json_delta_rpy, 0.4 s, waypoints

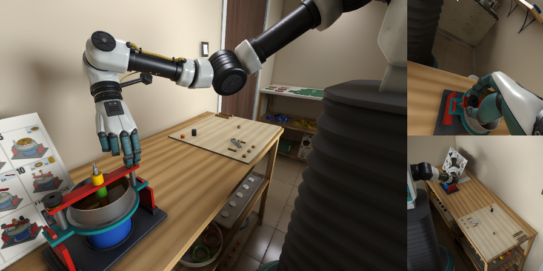R 466 -415 181, 0 -1 -100, 13 99 -1, 22, tips 15 27 124, 24 64 125, 6 64 125, -10 40 62, -21 40 55. Base. Camera 593 5 425, -59 -69 -41, -76 65 2

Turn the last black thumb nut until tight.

{"arm": {"position": {"x": 0.7, "y": -1.1, "z": 0.0}, "rotation": {"roll": 0.0, "pitch": -0.3, "yaw": -25.8}, "grip": 0.08, "thumb": {"thumb_x": 1.9, "thumb_y": 13.1, "thumb_z": -3.0}, "index": {"index_x": -1.0, "index_y": -5.7, "index_z": -1.6}, "middle": {"middle_x": -0.1, "middle_y": -5.7, "middle_z": -1.9}, "ring": {"ring_x": 0.1, "ring_y": -0.2, "ring_z": -3.9}, "little": {"little_x": -0.3, "little_y": 0.9, "little_z": -3.4}}, "base": {"forward": 0.0, "left": 0.1, "turn_left": 0.0}}
